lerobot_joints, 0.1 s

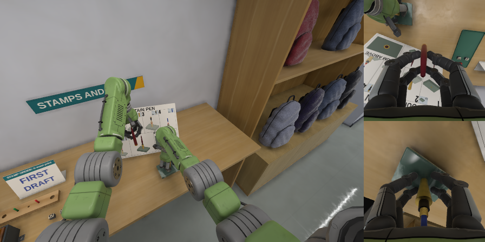R joints -19 36 32 13 30 -98 83, 616 -13 35, 0 0 -100, 83 -56 0, 25, tips 18 -20 146, 18 21 146, -18 21 146, -18 -20 146. L joints -4 48 33 34 118 151 58, 669 152 262, 0 0 -100, -43 90 0, 8, tips 18 11 146, 18 -14 146, -18 -6 146, -18 4 146. Torso joints 795. Base. Camera 116 -12 800, 75 -11 -65, -15 -99 0
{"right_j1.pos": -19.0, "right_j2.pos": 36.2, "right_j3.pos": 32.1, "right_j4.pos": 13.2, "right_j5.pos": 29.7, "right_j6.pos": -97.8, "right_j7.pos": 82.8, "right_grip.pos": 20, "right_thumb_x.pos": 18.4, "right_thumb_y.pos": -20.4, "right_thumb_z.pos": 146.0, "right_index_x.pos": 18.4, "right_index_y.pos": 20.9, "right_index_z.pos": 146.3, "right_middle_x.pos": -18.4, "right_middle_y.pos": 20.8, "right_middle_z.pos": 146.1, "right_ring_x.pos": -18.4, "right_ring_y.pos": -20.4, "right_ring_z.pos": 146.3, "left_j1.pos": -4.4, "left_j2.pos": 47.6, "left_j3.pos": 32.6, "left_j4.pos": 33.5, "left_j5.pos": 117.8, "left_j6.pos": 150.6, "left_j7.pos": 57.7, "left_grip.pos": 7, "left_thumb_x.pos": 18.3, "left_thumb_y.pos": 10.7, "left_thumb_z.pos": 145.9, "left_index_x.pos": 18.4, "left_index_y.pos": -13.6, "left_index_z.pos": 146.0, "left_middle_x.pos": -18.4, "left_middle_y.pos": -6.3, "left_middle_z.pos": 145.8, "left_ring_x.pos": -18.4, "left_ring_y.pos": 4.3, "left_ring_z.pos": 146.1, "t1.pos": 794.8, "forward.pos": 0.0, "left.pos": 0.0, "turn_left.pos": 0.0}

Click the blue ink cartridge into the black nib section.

{"right_j1.pos": -19.1, "right_j2.pos": 32.3, "right_j3.pos": 40.4, "right_j4.pos": 12.6, "right_j5.pos": 32.0, "right_j6.pos": -103.2, "right_j7.pos": 85.3, "right_grip.pos": 16, "right_thumb_x.pos": 18.4, "right_thumb_y.pos": -21.4, "right_thumb_z.pos": 146.1, "right_index_x.pos": 18.4, "right_index_y.pos": 20.9, "right_index_z.pos": 147.3, "right_middle_x.pos": -18.4, "right_middle_y.pos": 20.8, "right_middle_z.pos": 147.0, "right_ring_x.pos": -18.4, "right_ring_y.pos": -21.4, "right_ring_z.pos": 146.3, "left_j1.pos": -4.5, "left_j2.pos": 46.6, "left_j3.pos": 34.3, "left_j4.pos": 33.4, "left_j5.pos": 116.9, "left_j6.pos": 151.6, "left_j7.pos": 56.9, "left_grip.pos": 0, "left_thumb_x.pos": 18.3, "left_thumb_y.pos": -0.7, "left_thumb_z.pos": 140.6, "left_index_x.pos": 18.4, "left_index_y.pos": 4.3, "left_index_z.pos": 138.0, "left_middle_x.pos": -18.4, "left_middle_y.pos": 10.3, "left_middle_z.pos": 137.1, "left_ring_x.pos": -18.4, "left_ring_y.pos": -13.2, "left_ring_z.pos": 136.6, "t1.pos": 794.6, "forward.pos": 0.1, "left.pos": 0.0, "turn_left.pos": 0.0}
